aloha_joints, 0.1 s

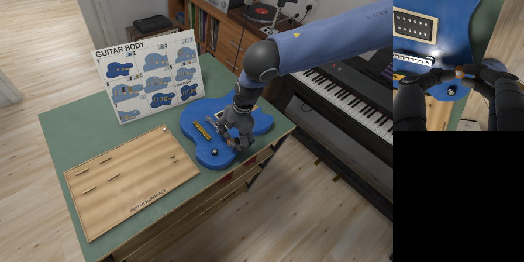R joints 122 43 -128 124 -65 11 -32, 632 -244 75, 0 0 -100, -95 -32 0, 12, tips 0 -18 159, 15 16 160, -15 16 160. Torso joints 637. Base. Camera 328 86 699, 51 -30 -81, -44 -90 5
[2.128, 0.745, -2.227, 2.169, -1.142, 0.185, -0.563, 0.08, 0.000, -0.018, 0.159, 0.015, 0.016, 0.160, -0.015, 0.016, 0.160, 0.637, 0.000, 0.000, 0.000]

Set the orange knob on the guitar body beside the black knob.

[2.090, 0.759, -2.187, 2.166, -1.171, 0.168, -0.568, 0.00, 0.000, -0.014, 0.156, 0.015, 0.012, 0.158, -0.015, 0.012, 0.158, 0.638, 0.000, 0.000, 0.000]
